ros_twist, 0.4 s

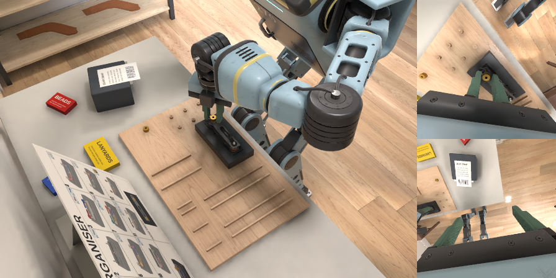R 438 -249 339, 0 0 -100, 0 -100 0, 110. L 418 129 74, 0 0 -100, -57 82 0, 23. Base. Camera 800 732 860, -33 -54 -78, -84 55 -3

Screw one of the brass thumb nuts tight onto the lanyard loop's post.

right_twist: {linear: {x: 0.000, y: 0.000, z: 0.000}, angular: {x: 0.00, y: 0.00, z: 0.00}}
right_gripper: {position: 0.110}
left_twist: {linear: {x: 0.001, y: 0.001, z: 0.000}, angular: {x: 0.00, y: 0.00, z: 2.14}}
left_gripper: {position: 0.023}
cmd_vel: {linear: {x: 0.000, y: 0.000}, angular: {z: 0.000}}
